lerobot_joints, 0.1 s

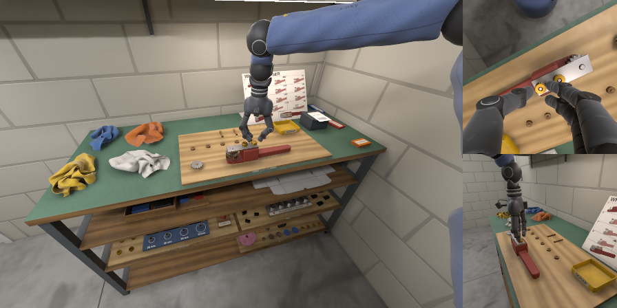R joints 123 34 -115 103 -78 24 87, 764 -190 121, 1 0 -100, 37 93 0, 21, tips 0 -23 177, 15 21 178, -15 21 178. Torso joints 521. Camera 142 -15 510, 79 -9 -60, -12 -99 0
{"j1.pos": 122.9, "j2.pos": 34.0, "j3.pos": -115.2, "j4.pos": 103.1, "j5.pos": -78.5, "j6.pos": 24.1, "j7.pos": 87.1, "grip.pos": 14, "thumb_x.pos": 0.0, "thumb_y.pos": -22.7, "thumb_z.pos": 176.7, "index_x.pos": 15.2, "index_y.pos": 21.1, "index_z.pos": 178.3, "middle_x.pos": -15.2, "middle_y.pos": 21.0, "middle_z.pos": 178.2, "t1.pos": 520.5}

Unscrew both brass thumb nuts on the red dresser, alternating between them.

{"j1.pos": 121.7, "j2.pos": 34.7, "j3.pos": -113.4, "j4.pos": 103.2, "j5.pos": -79.6, "j6.pos": 23.3, "j7.pos": 110.8, "grip.pos": 14, "thumb_x.pos": 0.0, "thumb_y.pos": -22.9, "thumb_z.pos": 177.0, "index_x.pos": 15.2, "index_y.pos": 21.4, "index_z.pos": 178.6, "middle_x.pos": -15.2, "middle_y.pos": 21.4, "middle_z.pos": 178.3, "t1.pos": 521.1}
